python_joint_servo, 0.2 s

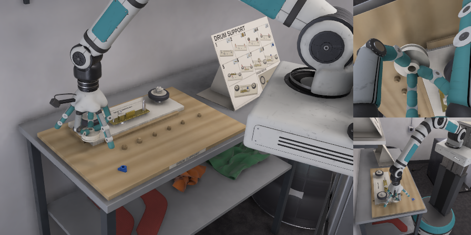R joints -2 61 82 0 38 95, 666 17 74, 0 0 -100, -6 -100 0, 18, tips 0 -18 132, 100 -33 140, 10 13 132, -10 14 132, -99 -32 140. Torso joints 858. Base. Camera 43 900 748, 32 -81 -50, -91 -40 7
arm.servo_j([-0.027, 1.061, 1.424, 0.002, 0.659, 1.661])
arm.gripper.move(0.018)
arm.move_thumb(0.000, -0.018, 0.132)
arm.move_index(0.100, -0.033, 0.140)
arm.move_middle(0.010, 0.013, 0.132)
arm.move_ring(-0.010, 0.014, 0.132)
arm.move_little(-0.099, -0.032, 0.140)
torso.move(0.858)
base.move(0.000, 0.000, 0.000)

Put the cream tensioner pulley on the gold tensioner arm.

arm.servo_j([0.048, 1.006, 1.482, -0.001, 0.657, 1.579])
arm.gripper.move(0.003)
arm.move_thumb(0.000, -0.014, 0.129)
arm.move_index(0.100, -0.032, 0.140)
arm.move_middle(0.008, 0.011, 0.129)
arm.move_ring(-0.007, 0.010, 0.130)
arm.move_little(-0.094, -0.030, 0.143)
